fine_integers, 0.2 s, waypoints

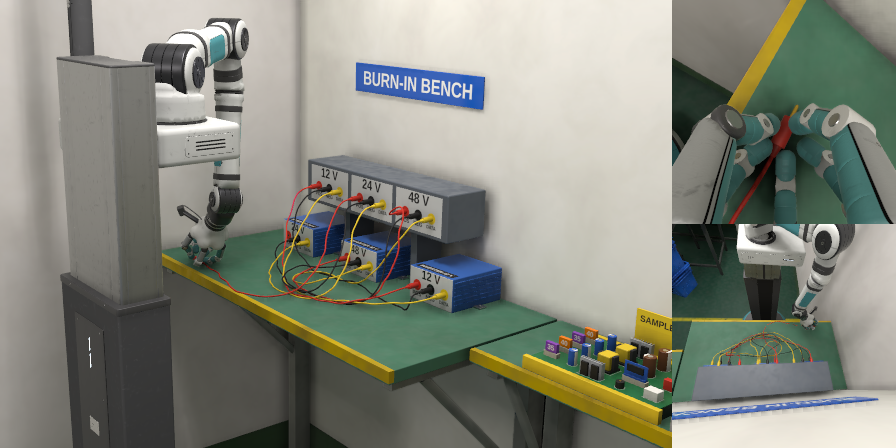R 326 370 22, 4 64 -77, 94 -29 -19, 22, tips 0 -19 147, 20 -6 147, 12 16 146, -10 16 146, -17 -7 146. Base. Camera -894 -1759 752, 60 76 -25, 78 -62 1
32582,36972,2168,-20859,-14344,-5674,2240,0,-1924,14677,1953,-646,14655,1156,1593,14635,-958,1604,14600,-1686,-651,14589,0,0,0

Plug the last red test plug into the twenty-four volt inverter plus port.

32615,36832,1869,-20866,-14343,-5656,1254,0,-1424,14677,1453,-446,14655,856,1193,14635,-858,1204,14700,-1386,-451,14689,-4,1,1
